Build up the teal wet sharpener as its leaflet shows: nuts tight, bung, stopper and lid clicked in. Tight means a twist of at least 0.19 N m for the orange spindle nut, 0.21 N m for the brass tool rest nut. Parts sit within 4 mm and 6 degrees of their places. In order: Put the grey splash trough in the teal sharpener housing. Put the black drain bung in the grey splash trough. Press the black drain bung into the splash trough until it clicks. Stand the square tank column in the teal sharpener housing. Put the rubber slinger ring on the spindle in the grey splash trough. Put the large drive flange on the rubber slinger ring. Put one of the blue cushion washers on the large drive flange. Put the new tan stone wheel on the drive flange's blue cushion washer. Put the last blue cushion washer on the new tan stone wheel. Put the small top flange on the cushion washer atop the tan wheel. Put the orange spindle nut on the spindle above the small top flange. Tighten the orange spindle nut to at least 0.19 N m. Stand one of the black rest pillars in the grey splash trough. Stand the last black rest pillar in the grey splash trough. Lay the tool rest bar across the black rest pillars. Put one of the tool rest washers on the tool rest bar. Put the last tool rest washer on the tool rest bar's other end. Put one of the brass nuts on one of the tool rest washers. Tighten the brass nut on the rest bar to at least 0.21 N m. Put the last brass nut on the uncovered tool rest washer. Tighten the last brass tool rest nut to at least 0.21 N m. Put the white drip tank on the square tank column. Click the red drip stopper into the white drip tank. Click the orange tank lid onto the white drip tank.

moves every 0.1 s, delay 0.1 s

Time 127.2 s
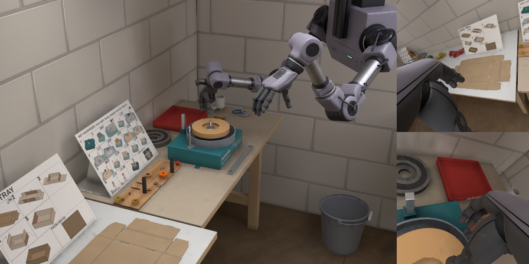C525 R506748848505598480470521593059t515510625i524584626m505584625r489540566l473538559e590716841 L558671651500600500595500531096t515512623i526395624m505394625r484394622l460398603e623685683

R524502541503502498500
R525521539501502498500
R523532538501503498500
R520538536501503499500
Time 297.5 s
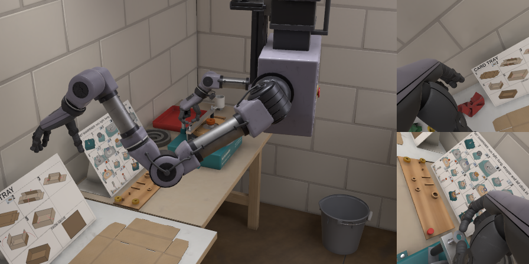C525 R485752799501600500403501478007t515530609i522558610m505545564r488542557l472539552e583698777 L403671581500600500597500478096t515512623i526395624m505394625r484394622l460398603e475686576

R499502501499500499500
R498504501
R498506500499500499500
R499508499
R500508500
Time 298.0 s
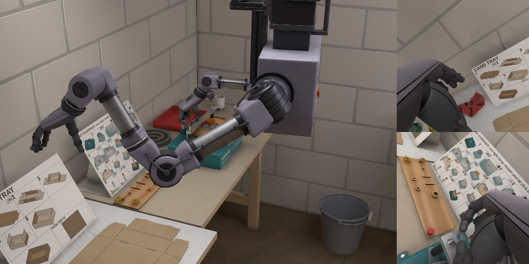C525 R484754799502600498403502478007t515530609i522558610m505545564r488542557l472539552e581700775 L403671581500600500597500478096t515512623i526395624m505394625r484394622l460398603e475686576

R500507500
R500506500
R500506500
R500507500
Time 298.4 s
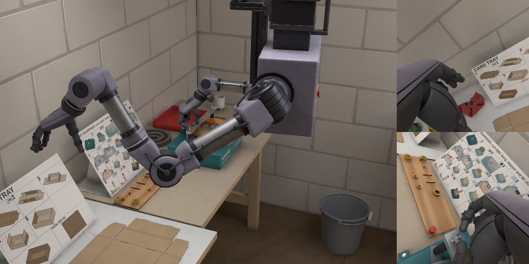C525 R484757799502600498403502478007t515530609i522558610m505545564r488542557l472539552e580702774 L403671581500600500597500478096t515512623i526395624m505394625r484394622l460398603e475686576

R500507500
R500507500
R500506500
R500504500
